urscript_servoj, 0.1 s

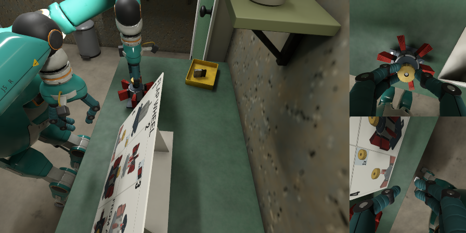R joints 141 74 -72 120 124 -99 -128, 381 -143 170, -1 0 -100, -87 -48 1, 26, tips 0 -22 145, 12 21 146, -12 21 147. L joints 136 64 -79 108 -67 94 5, 461 108 118, 0 0 -100, 36 -93 1, 23, tips 0 20 145, 12 -20 146, -12 -21 146. Torso joints 344. Base. Camera 644 -435 591, -4 64 -77, 99 13 6
servoj([2.4644, 1.2854, -1.2646, 2.0924, 2.1608, -1.7287, -2.2291]) # right
rq_move(203) # right
set_thumb([0.000, -0.022, 0.145]) # right
set_index([0.012, 0.021, 0.146]) # right
set_middle([-0.012, 0.021, 0.147]) # right
servoj([2.3670, 1.1220, -1.3746, 1.8816, -1.1683, 1.6343, 0.0910]) # left
rq_move(208) # left
set_thumb([0.000, 0.020, 0.145]) # left
set_index([0.012, -0.020, 0.146]) # left
set_middle([-0.012, -0.021, 0.146]) # left
set_torso([0.344])
set_base([0.000, 0.000, 0.0000])

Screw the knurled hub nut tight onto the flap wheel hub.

servoj([2.4627, 1.2848, -1.2656, 2.0957, 2.1599, -1.7258, -2.2270]) # right
set_index([0.012, 0.020, 0.146]) # right
servoj([2.3234, 1.1222, -1.3196, 1.8926, -1.1833, 1.6611, -0.3639]) # left
rq_move(238) # left
set_thumb([0.000, -0.008, 0.131]) # left
set_index([0.012, 0.000, 0.138]) # left
set_middle([-0.012, 0.001, 0.138]) # left
set_torso([0.346])
set_base([0.000, 0.000, 0.0001])
